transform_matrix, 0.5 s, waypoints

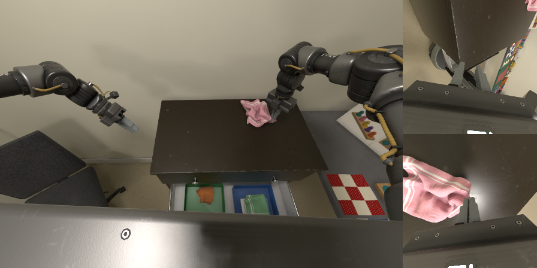R 615 -330 471, -9 -8 -99, -76 -64 12, 2. L 474 299 524, -16 -62 -77, -20 -74 64, 26. Base. Camera 120 3 1051, 54 2 -84, 4 -100 0
right matrix: 0.641 -0.762 -0.090 0.615 -0.767 -0.637 -0.078 -0.330 0.002 0.119 -0.993 0.471; gripper: 0.002
left matrix: 0.966 -0.200 -0.163 0.474 -0.258 -0.739 -0.622 0.299 0.004 0.644 -0.765 0.524; gripper: 0.026
base: 0.000 0.000 0.000

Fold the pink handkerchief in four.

right matrix: 0.641 -0.760 -0.104 0.616 -0.767 -0.634 -0.093 -0.328 0.005 0.139 -0.990 0.478; gripper: 0.000
left matrix: 0.966 -0.200 -0.163 0.474 -0.258 -0.739 -0.623 0.299 0.004 0.644 -0.765 0.524
